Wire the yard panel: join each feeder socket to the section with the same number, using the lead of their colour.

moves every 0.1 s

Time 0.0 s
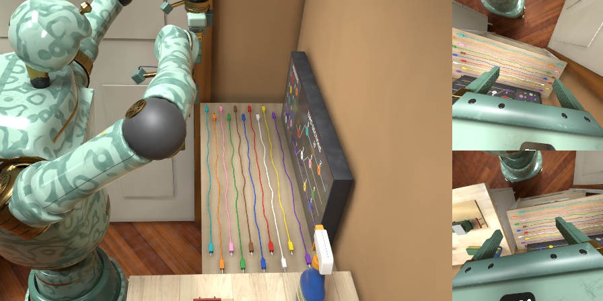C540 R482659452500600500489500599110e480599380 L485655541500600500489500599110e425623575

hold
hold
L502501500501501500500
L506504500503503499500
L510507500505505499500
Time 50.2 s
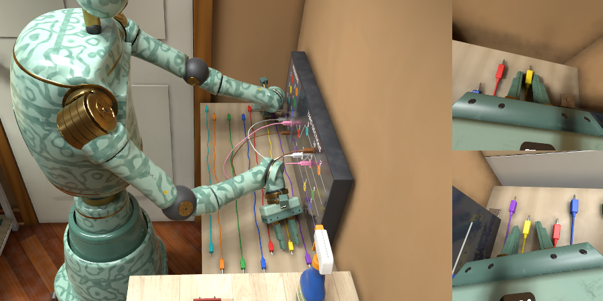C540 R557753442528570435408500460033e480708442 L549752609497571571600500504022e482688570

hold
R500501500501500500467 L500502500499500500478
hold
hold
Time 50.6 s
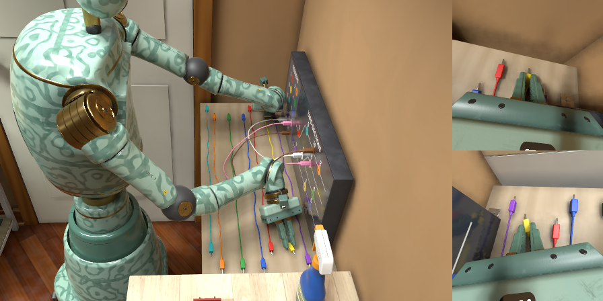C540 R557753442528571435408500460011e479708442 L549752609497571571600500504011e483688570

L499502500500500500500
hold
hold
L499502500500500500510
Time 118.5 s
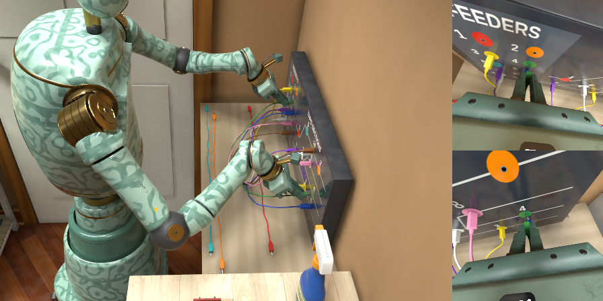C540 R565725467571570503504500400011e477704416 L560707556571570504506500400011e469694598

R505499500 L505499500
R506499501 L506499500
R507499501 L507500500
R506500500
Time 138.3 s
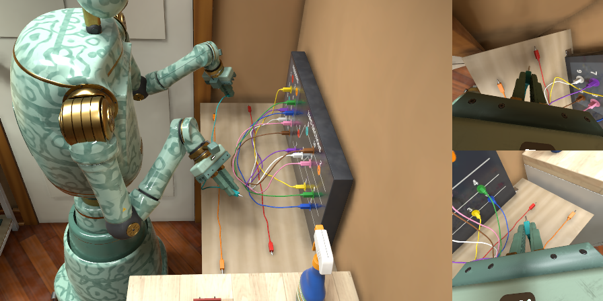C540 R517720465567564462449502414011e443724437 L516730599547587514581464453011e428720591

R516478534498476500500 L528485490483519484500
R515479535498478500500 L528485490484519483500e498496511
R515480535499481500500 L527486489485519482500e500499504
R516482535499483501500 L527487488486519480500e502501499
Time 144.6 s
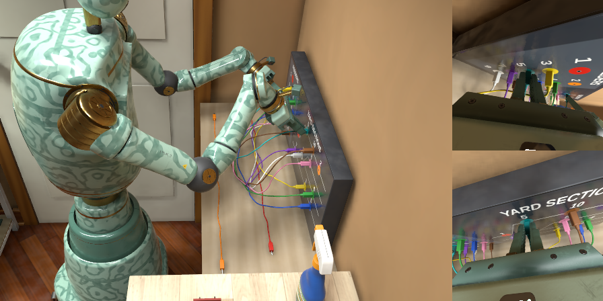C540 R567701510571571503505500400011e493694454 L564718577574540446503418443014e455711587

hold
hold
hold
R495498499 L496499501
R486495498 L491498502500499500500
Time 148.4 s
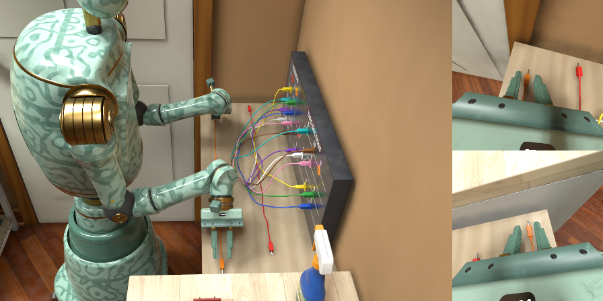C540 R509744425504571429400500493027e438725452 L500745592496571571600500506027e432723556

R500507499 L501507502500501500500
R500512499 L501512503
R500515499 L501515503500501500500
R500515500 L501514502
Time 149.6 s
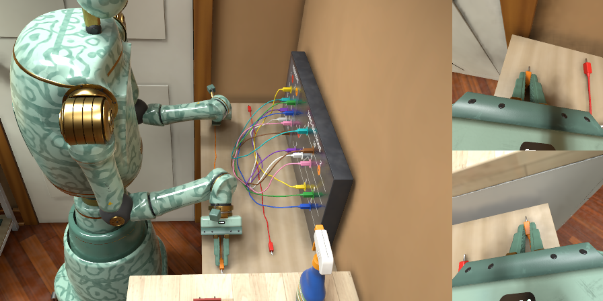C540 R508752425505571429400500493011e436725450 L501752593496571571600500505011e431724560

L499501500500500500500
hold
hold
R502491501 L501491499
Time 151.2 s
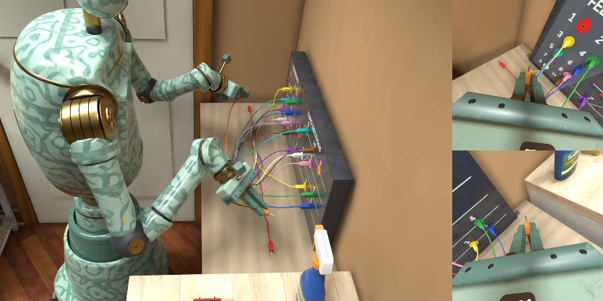C540 R537717445573558463451507413011e451718420 L529711574569558543558491419011e439719586

R530474528496471505500 L532472474503529506500
R530473529497470507500 L532472473502529507500e537479512
R528475530498471508500 L531473472501528509500e539477507
R526477531499475509500 L532476473500525510500
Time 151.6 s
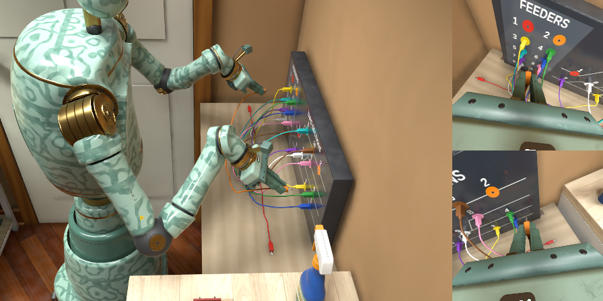C540 R550707457576565492490499401011e467710416 L542700562574565516521499402011e454711590

R524478530500479509500 L534480475499521509500
R523483525501487506500 L533487484499513506500
R523488518 L531493492
R520495510 L524497498
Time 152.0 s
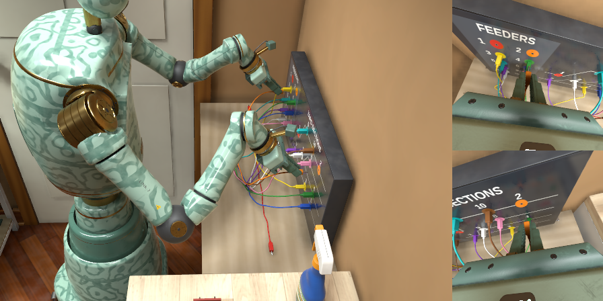C540 R560701466571571503505499400011e479704421 L555696556571571504506500400011e467701588

R516497504 L518498500
R509499501 L510499501
hold
hold
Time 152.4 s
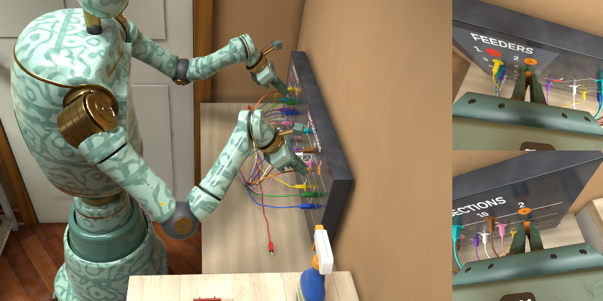C540 R563701467571570503505500400011e482702422 L558696556571570504506500400011e470699588

hold
hold
R499500500500499500500
R500499500 L501500499
R503499500500500500500 L502499499
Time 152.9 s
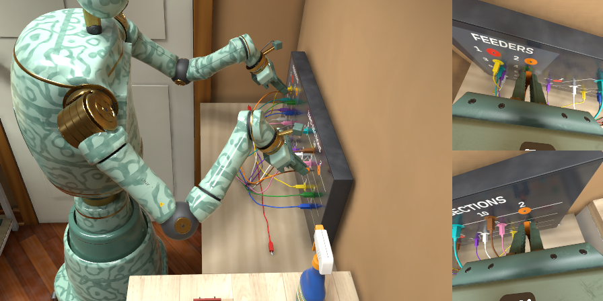C540 R563701467571570504506500400011e482702422 L559696556571570504506500400011e470699587

R505499501 L504499499
R505500501 L505499499
R505499500 L505500500
R505499500 L504500501
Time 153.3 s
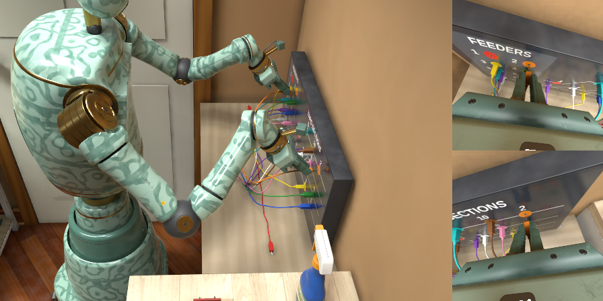C540 R565701467571571504505500400011e483701423 L561696556571570504506500400011e471698587

R506499501 L505499501
R507499501 L507499501
R507499501 L507500500
hold
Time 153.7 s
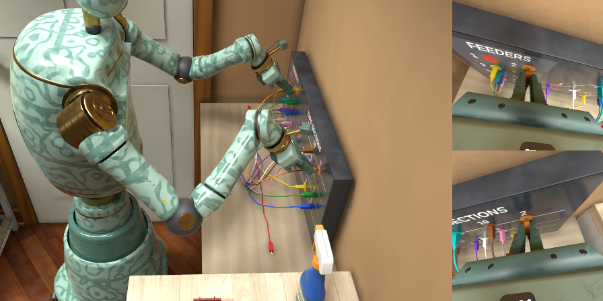C540 R568701467571571503505500400011e485700423 L563696556571571504506500400011e472696587

hold
hold
R505501501 L506501500
R510501501 L510502500
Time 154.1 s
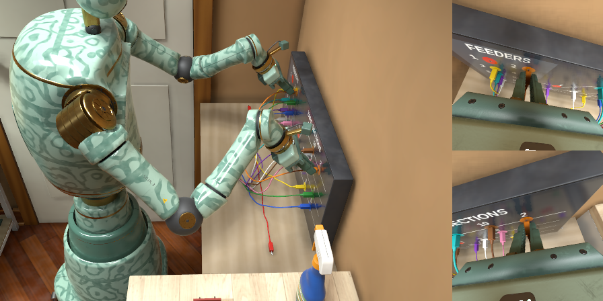C540 R568701467571571503505499400011e485699423 L563696556571571505506500400011e473696587

R512502501500500498500 L513503500500501498500
R514503501501500497500 L515504501e501499499
hold
R510503501501500499500
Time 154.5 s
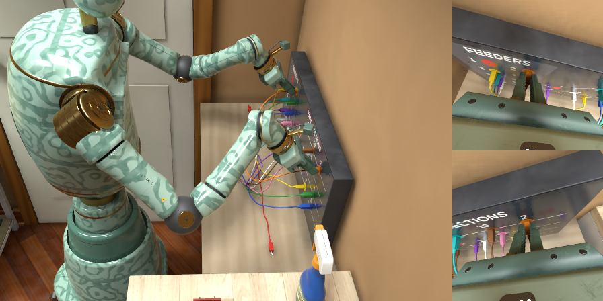C540 R569701467571570504505500400011e486699423 L565696557571570504506501400011e473696586

R507502501 L507502500499500500500
R504501501500500499500 L504501499
R501501500500500500500 L501501499499500500500
R499500500 L499500499499500501500
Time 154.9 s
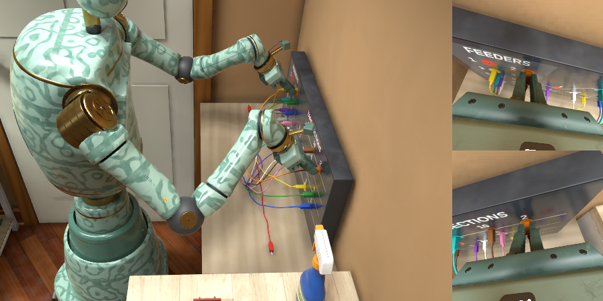C540 R570701467571571503505500400011e486699423 L565696557571570504506500400011e473696586

R499500500 L499500499
R499500500 L499500499
hold
R499500500500500501500
hold
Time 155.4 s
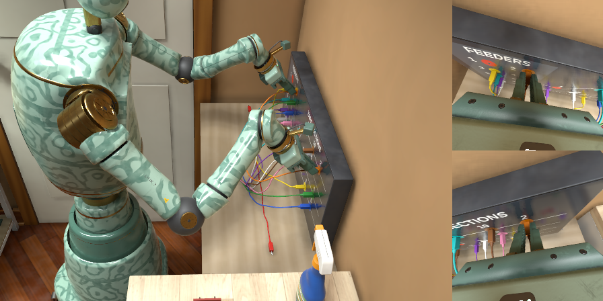C540 R570701467571571504505500400011e485699423 L565696557571571504506500400011e473696586

hold
R498500500500500500513 L499500499500500500513
hold
hold
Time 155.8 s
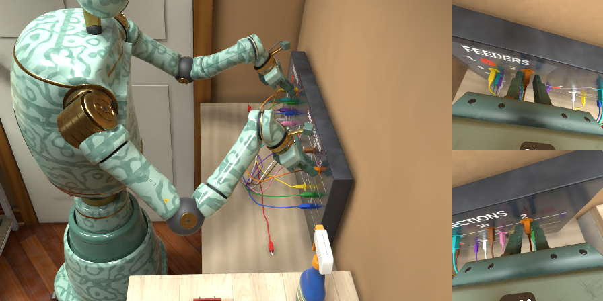C540 R569701467571571504505500400024e485699423 L564696556571570504506500400024e473696586

hold
L499499501
R495497500 L493497500
R489495499 L485494500
R481494497500501500500e493507499 L475494503500498499500
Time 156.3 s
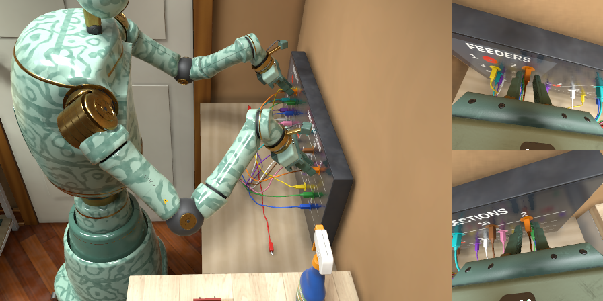C540 R567700467571571504505500400024e485699423 L562695556571571504506499400024e472697586

R475495494500503501500e490510500 L467497509500495497500
R474503489500510503500e489513506 L466506519500489494500
R476513483500519505500e488516515 L467514529500482491500
R482522478500526506500 L471521536499478490500
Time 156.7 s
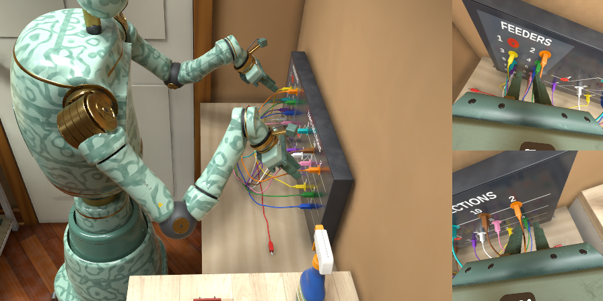C540 R557701463568573494491500400024e480705425 L548697564575565514521498402024e461706590

R487527476499528506500 L476524539499476491500
R489531475498528505500 L479528541498475493500
R490532476497528503503 L481530541497474495503
R490533478497528501500 L483532541496473498500
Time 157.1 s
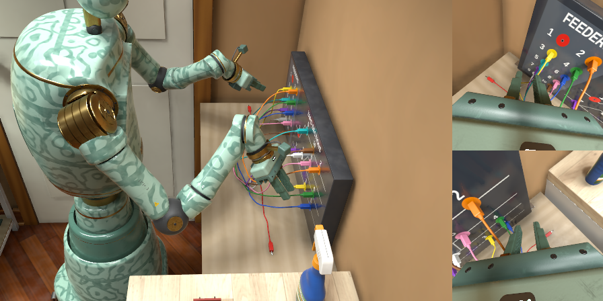C540 R552713453556577468454497411027e475711433 L540708581572558538552490415025e447713594

R490534480497528500500 L486535540495472501500
R490534482498526499500 L490537537496472504500
R490533484498525498500 L494537534496473506500
R491532485498523497500 L496536531497474507500
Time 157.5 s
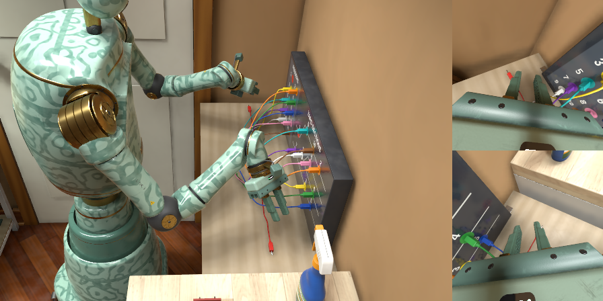C540 R548727445540574447424495435027e470715438 L536723597550564558581489443027e445716588

R492531488498522496500 L498537527497474509500
R493529491499518496500 L499536522498478509500
R494526493499513496500 L500532516498483508500
R495522495500507497500 L500527511499490505500
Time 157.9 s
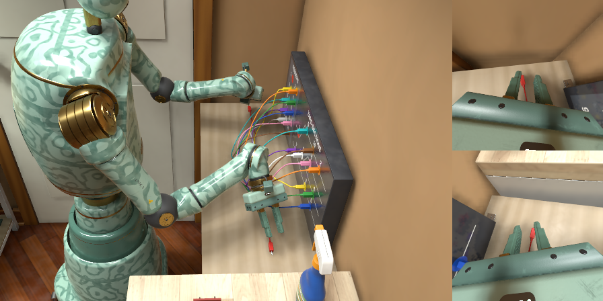C540 R545740441529571436409499458027e467716442 L536738607521570568596499471027e453714580

R497517498 L500521506500496502500
R499509499 L499513503
R499503500
L500500500
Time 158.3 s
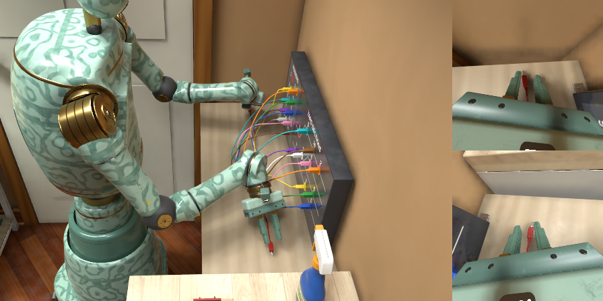C540 R544745440529571435409500460027e467717440 L536745608517571569597500475027e454713581

hold
hold
hold
R500499500
R501499500
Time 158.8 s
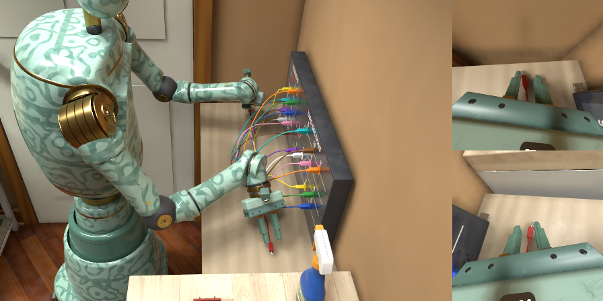C540 R544745440529571436409500459027e467717440 L536745608518571568597500475027e454713581

hold
hold
hold
L499506500
L499513500
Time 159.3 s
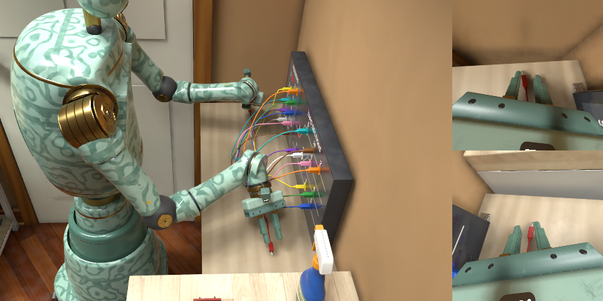C540 R544744440529571436409500459027e467716440 L536745608518571568597500475027e454713581

L499515501500501500500
L499514501
L499512500
L499509499
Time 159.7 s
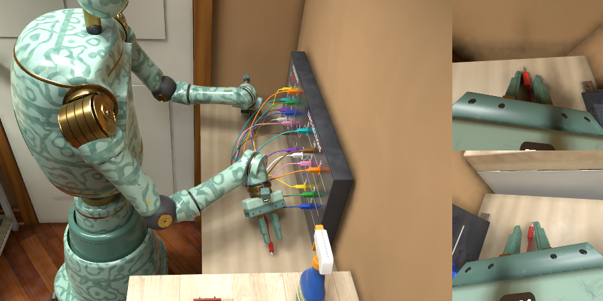C540 R544744440529571436409500459027e467716440 L535752609518571568597500474027e454714582

hold
hold
hold
L500502500499500500473
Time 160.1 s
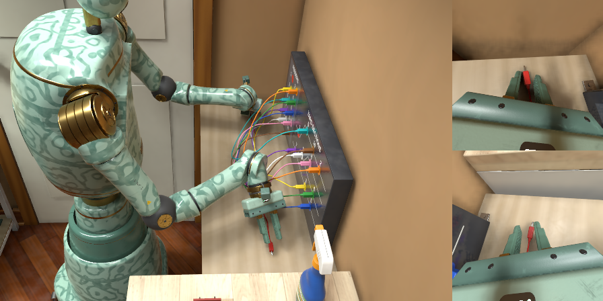C540 R544745440529571436409500459027e467716440 L536752608519570568597500474024e453714582

hold
hold
hold
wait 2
R499505505500501500500
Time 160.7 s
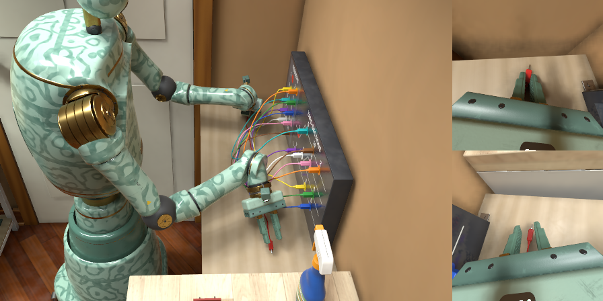C540 R544745440529571436409500459027e467716440 L536752608519571568596500474011e454714582

R498511509
R499515508
R499515504
R500513501
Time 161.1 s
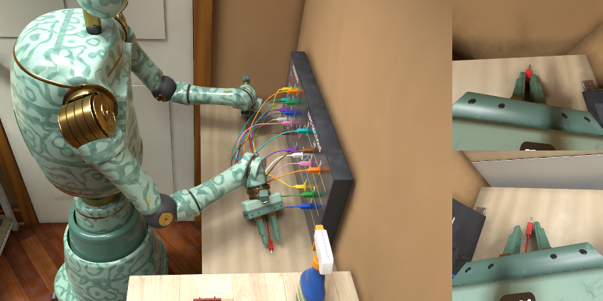C540 R544750443528571435408500460027e467717442 L536752608519571568596499474011e454714582

R499510500500500501500
hold
R500501501500500500500
R500501501500500500473
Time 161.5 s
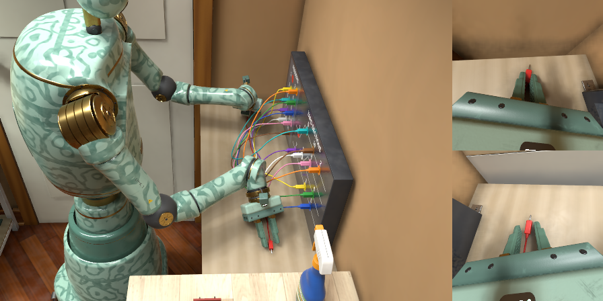C540 R544752443528571435408500460027e467716442 L536752608519571568596499474011e454713582

hold
hold
hold
hold
hold
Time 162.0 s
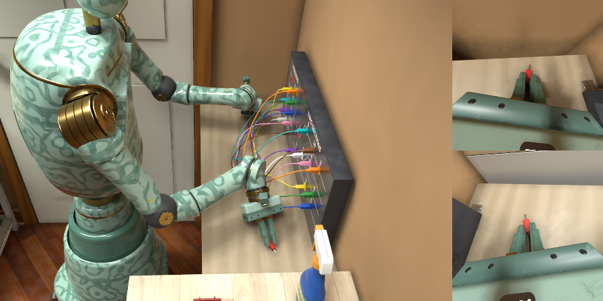C540 R543752443528571435408499460011e467716442 L536752608519571568596499474011e454713582

R499491501 L499496500
R497480503500500500500 L499489499
R494470508500497500500 L500482498500501500500
R490465513500493500500 L499478497500503500500
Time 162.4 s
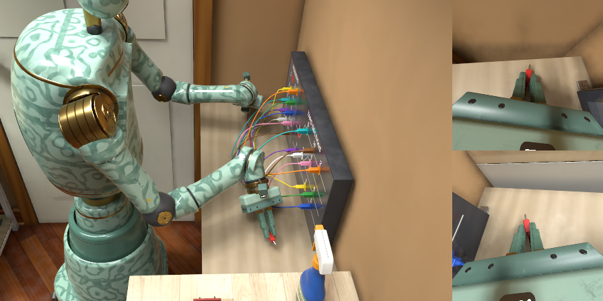C540 R542744446530571436410499457011e466717444 L536747608520571568596500473011e453714582

R486459519500485499500e488505499 L499474495500508500500
R483455525501478498500 L499471493500514500500
R479453531501474498500 L499468491500518500500
R478454537501474498500 L499467489500520500500
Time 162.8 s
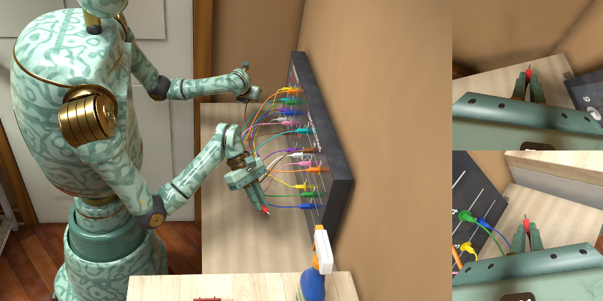C540 R535725457550571450428503431011e460720443 L535735604533571562588499453011e449715585

R479456542501475498500 L501467488500521500500
R479459547501475498500e492502527 L502468486500522500500
R480464552500476498500e491500536 L504468484500522500500
R483470556500478499500 L505469483500521500500
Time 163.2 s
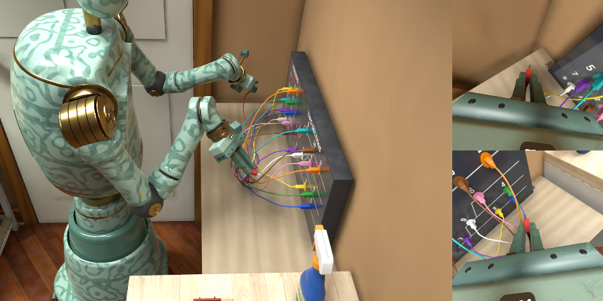C540 R527709478565570471456504410011e456721454 L536721598551571548569500428011e446714591

R487477561499480499500 L508470482500522500500
R491484563499481499500 L510471482500522500500
R498492565499482499500 L512473481499522500500
R506500565499483500500 L514474480499522500500
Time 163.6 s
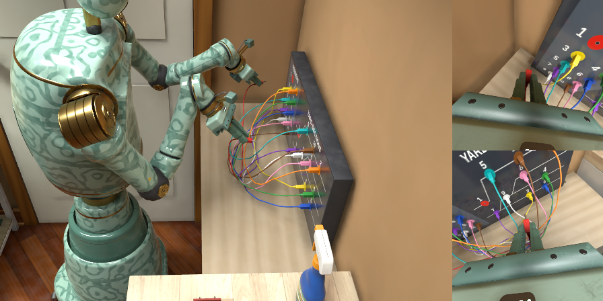C540 R525703504571569488481503402011e459717466 L540709590564571530543499410011e448711596

R517510561499485500500 L516475479499522500500
R527518554499487501500 L516476479500521500500
R536522541499489501500 L516479479500519500500
R542523529499491501500 L515480480500516500500
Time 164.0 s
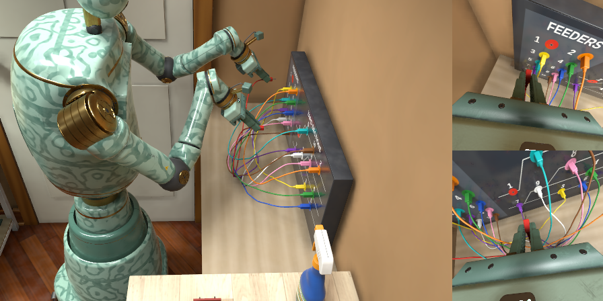C540 R537711525572570498497499400011e473709468 L547700581570571511515500401011e455705600

R543522517500493501500 L514484483499510500500
R540519510500496501500 L513488486499505499500
R534514505 L514494492
R530509503 L514497497
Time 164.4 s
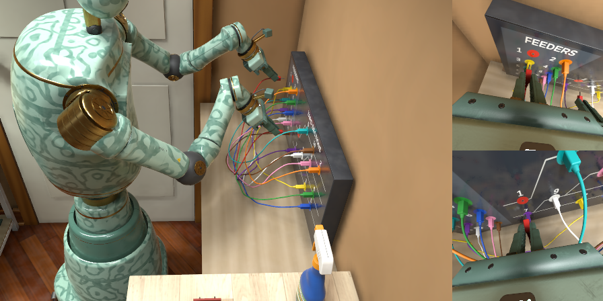C540 R553718529571571501502498400011e485700466 L553696576571571505508499400011e461701598

R523505501 L512499500
R518503499 L508499500500500500500
R510501499501500500500 L504500500
L501499500
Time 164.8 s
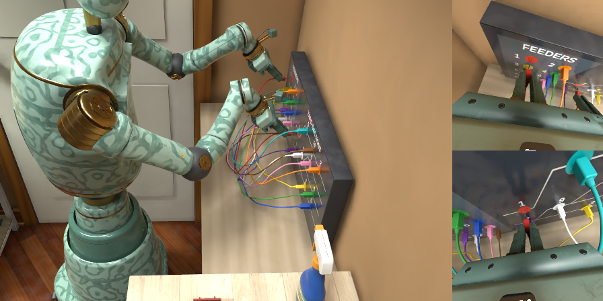C540 R559719529571571501503499400011e488696466 L556696576571571505508499400011e464700598

hold
hold
R500500499
hold
R500500499
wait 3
R501499500 L501500499
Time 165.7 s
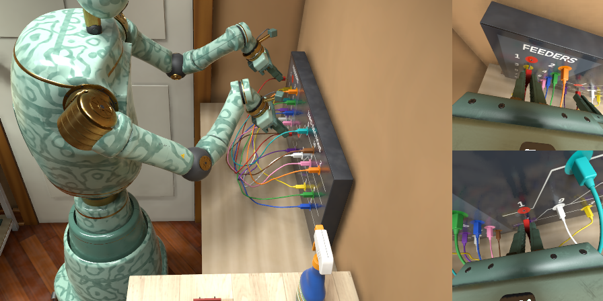C540 R559720529571571501503499400011e488696466 L556696576571571505508499400011e464700598

R502498500 L504500498
R503498501 L505500499
R503499501 L505499500
R504499500 L505499500
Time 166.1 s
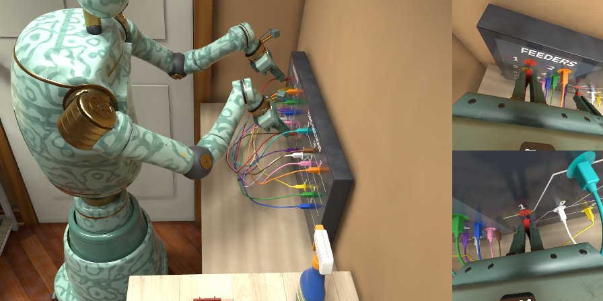C540 R561719529571571501502499400011e489695466 L558696576571571505508499400011e465699597

R504500500 L505499500
R506500500 L506499500
R507499500 L507499500
hold
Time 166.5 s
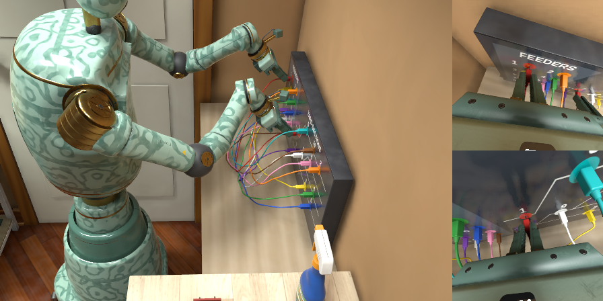C540 R563719529570571501503499400011e490693467 L561696576570571505508499400011e466698597

hold
R502499500 L502500500
hold
hold
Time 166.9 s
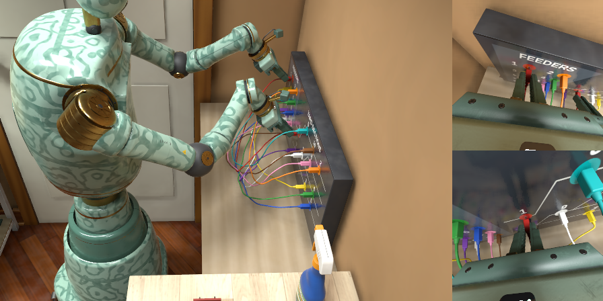C540 R563719529570571501502499400011e490693467 L561696576570571505508499400011e467697596

R506500500 L506500500
R510501500 L510501501500500499500
R512502500500500498500 L512502501500500498500
R514503501500500497500 L514503501500500497500e502500496
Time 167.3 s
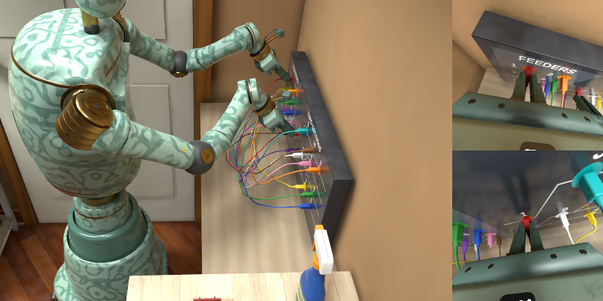C540 R565719529571571501502499400011e491692468 L563696576571570505508499400011e467697596

R512503501 L513503501
R510503501501500499500 L510503501500500499500
R507502500 L507502500
R504501500500500499500 L503501500
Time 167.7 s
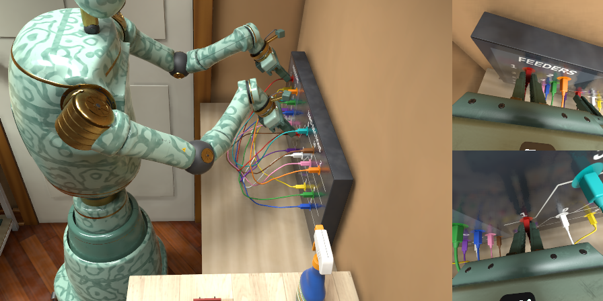C540 R565719529571571501503499400011e491691468 L563696576571570505508499400011e467697595

R501500500500500500500 L500500500500500500500
R499500499 L498499500500500501500
R499500499500500500500
hold
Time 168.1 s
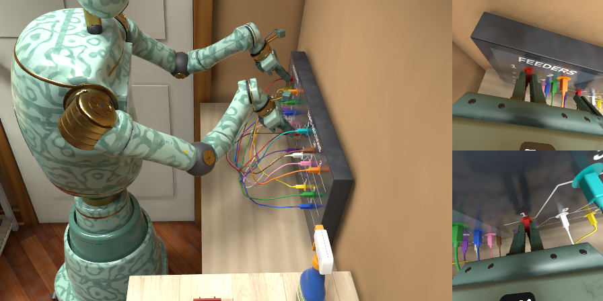C540 R565719529571571501503499400011e491692467 L563696576571571505508500400011e467697596

hold
R499500499500500501513 L499500499500499501513
hold
L499499499500500500500
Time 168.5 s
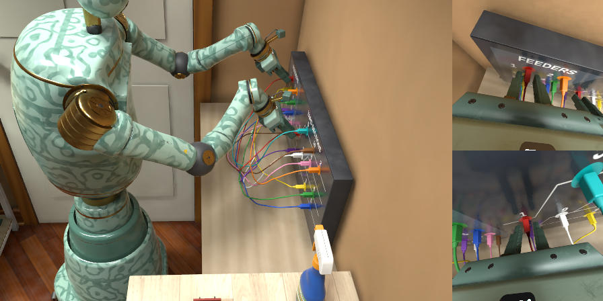C540 R565720529570571501503499400024e491692467 L562696576570571506508500400024e468697595

L499499500
R495497500 L497498500
R488493498500500499500 L493496500
R480487495500500498500 L487493499
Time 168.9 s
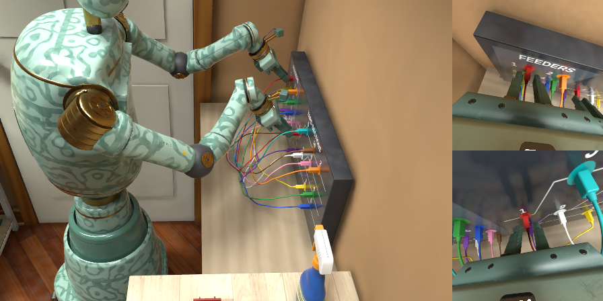C540 R561718529570571501503499400024e490694466 L560695576570571505508500400024e467697596

R474480491500500497500 L481491498501500499500
R471472485500500496500 L477488496501500497500
R471463477500500493500 L474484494501501493500
R475455470501499490516 L472481491501501491516e484512503
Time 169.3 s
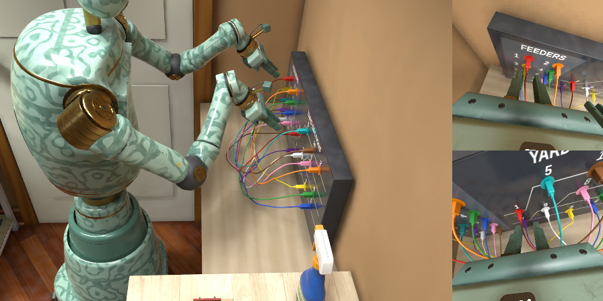C540 R549705522576565503504500400024e485701462 L550689575575566505507500400024e462700598

R479451466501499489500 L472477490501500489500e485512501
R483451464500500490500 L476475488501500489500e489509500
R487453466500500490500 L480476488501501489500e493506499
R490459470500500491530 L483478488501501491530
